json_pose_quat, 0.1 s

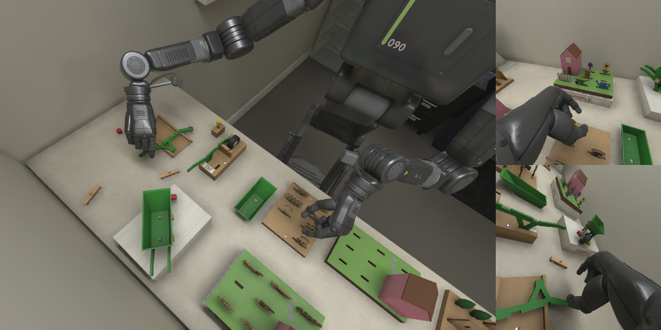R 424 -503 848, 21 2 -98, 70 69 17, 28, tips 15 17 124, 15 77 125, 6 44 74, -10 41 66, -21 40 59. L 416 -12 910, 24 -51 -83, -90 -43 0, 13, tips 15 -27 124, 16 -67 126, 6 -43 75, -10 -40 66, -21 -39 60. Base. Camera 649 -136 1457, -47 -13 -87, -48 87 13
{"right": {"position": [0.424, -0.503, 0.848], "rotation": [0.093, 0.389, 0.915, 0.051], "gripper": 0.028, "thumb": [0.015, 0.017, 0.124], "index": [0.015, 0.077, 0.125], "middle": [0.006, 0.044, 0.074], "ring": [-0.010, 0.041, 0.066], "little": [-0.021, 0.040, 0.059]}, "left": {"position": [0.416, -0.012, 0.910], "rotation": [0.156, 0.809, -0.510, 0.248], "gripper": 0.013, "thumb": [0.015, -0.027, 0.124], "index": [0.016, -0.067, 0.126], "middle": [0.006, -0.043, 0.075], "ring": [-0.010, -0.040, 0.066], "little": [-0.021, -0.039, 0.060]}, "base": [0.000, 0.000, 0.000]}

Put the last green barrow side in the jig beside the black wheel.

{"right": {"position": [0.424, -0.511, 0.847], "rotation": [0.150, 0.328, 0.932, 0.027], "index": [0.016, 0.077, 0.125]}, "left": {"thumb": [0.015, -0.026, 0.124], "ring": [-0.010, -0.040, 0.065]}}
